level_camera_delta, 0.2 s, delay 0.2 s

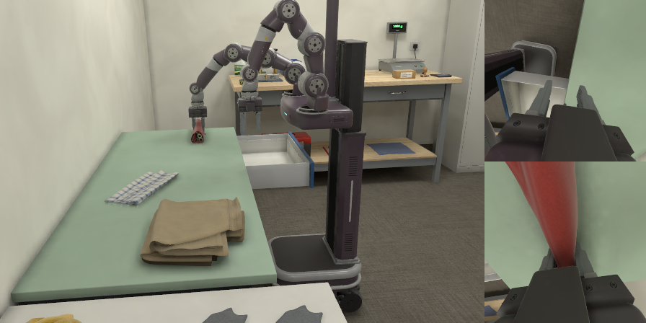R -247 574 2226, -1 100 0, -100 -1 -6, 36. L 23 440 1714, 1 100 -1, -100 1 -6, 51. Base. Camera 759, -1 32 95, 100 2 0

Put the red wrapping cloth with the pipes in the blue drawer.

R502489500500500500481 L500500500 B500500500
